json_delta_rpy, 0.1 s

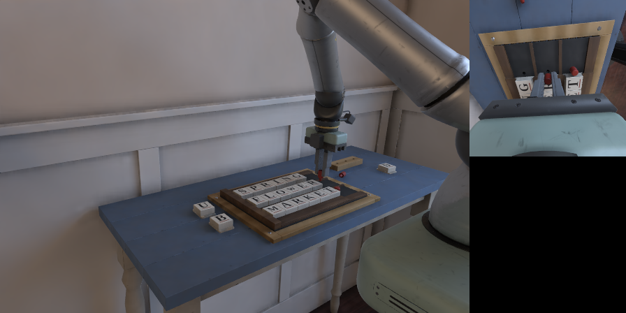R 470 -105 863, 0 0 -100, -100 -1 0, 14. Base. Camera -154 639 1212, 78 -55 -31, -57 -82 1

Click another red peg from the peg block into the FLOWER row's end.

{"arm": {"position": {"x": -0.3, "y": 0.7, "z": -4.4}, "grip": 0.00}}
